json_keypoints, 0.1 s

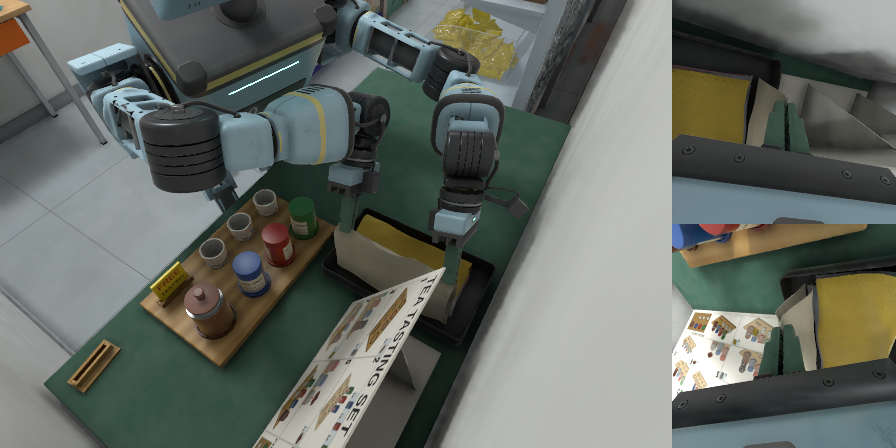R 475 -50 133, 28 -45 -85, -22 83 -51, 2. L 679 6 136, 37 -42 -83, 22 -83 51, 2. Base. Camera 834 -351 729, -49 38 -78, 65 76 -4
{"right": {"points": [441.9, 4.0, 234.9, 477.7, -59.1, 138.6, 472.8, -40.5, 127.2]}, "left": {"points": [633.7, 55.5, 235.8, 681.0, -3.7, 142.0, 676.1, 14.8, 130.6]}, "base": [0.0, 0.0, 0.000]}

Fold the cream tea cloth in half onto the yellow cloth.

{"right": {"points": [439.5, 11.2, 228.6, 475.1, -49.7, 131.0, 470.7, -33.0, 121.0]}, "left": {"points": [631.4, 64.2, 227.8, 678.3, 5.9, 133.4, 674.0, 22.4, 123.1]}, "base": [0.0, 0.0, 0.001]}
